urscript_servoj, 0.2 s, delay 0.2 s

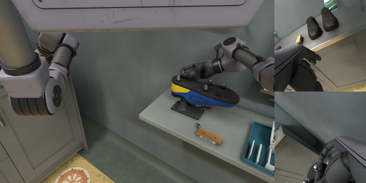R joints -4 26 96 82 -65 21, 424 -221 938, -20 91 -36, 93 6 -35, 7, tips 16 30 109, 22 59 109, 5 45 63, -12 42 56, -28 40 52. L joints 4 2 97 -33 -79 66, 475 382 953, 10 3 -99, -43 -90 -7, 96, tips 15 12 123, 26 -105 124, 5 -106 125, -16 -106 122, -40 -102 103. Torso joints 594. Base. Camera -280 17 1320, 84 -5 -54, -6 -100 -1
servoj([-0.0710, 0.4603, 1.6669, 1.4326, -1.1267, 0.3751]) # right
rq_move(237) # right
set_thumb([0.016, 0.030, 0.109]) # right
set_index([0.022, 0.059, 0.109]) # right
set_middle([0.005, 0.045, 0.063]) # right
set_ring([-0.012, 0.042, 0.056]) # right
set_little([-0.028, 0.040, 0.052]) # right
servoj([0.0686, 0.0415, 1.6859, -0.5778, -1.3751, 1.1554]) # left
rq_move(0) # left
set_thumb([0.015, 0.012, 0.123]) # left
set_index([0.026, -0.105, 0.124]) # left
set_middle([0.005, -0.106, 0.125]) # left
set_ring([-0.016, -0.106, 0.122]) # left
set_little([-0.040, -0.102, 0.103]) # left
set_torso([0.594])
set_base([0.000, 0.000, 0.0000])

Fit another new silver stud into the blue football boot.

rq_move(205) # right
set_thumb([0.016, 0.022, 0.108]) # right
set_index([0.023, 0.069, 0.109]) # right
set_middle([0.005, 0.043, 0.071]) # right
set_ring([-0.012, 0.041, 0.062]) # right
set_little([-0.028, 0.039, 0.057]) # right
